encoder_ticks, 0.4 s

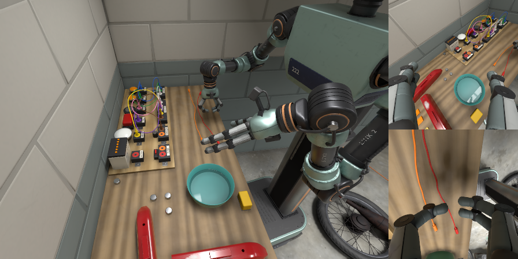R joints -14 41 122 48 -101 -148, 330 -328 71, -5 12 -99, -98 17 7, 16, tips 0 -17 130, 12 16 130, -12 16 131. L joints 22 4 136 40 -109 60, 499 116 362, 56 -56 -61, -79 -57 -22, 126, tips 0 75 145, 12 -74 147, -12 -74 147. Torso joints 781. Base. Camera 696 437 710, -25 -69 -67, -95 32 2
1886,2519,3440,2595,902,366,16,0,-17,130,12,16,130,-12,16,131,2300,2097,3594,2507,810,2735,126,0,75,145,12,-74,147,-12,-74,147,781,0,0,2048

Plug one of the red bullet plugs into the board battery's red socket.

1868,2524,3460,2593,902,371,16,0,-18,130,12,16,130,-12,16,130,2300,2098,3593,2508,811,2735,126,0,75,145,12,-74,147,-12,-74,147,781,0,0,2048
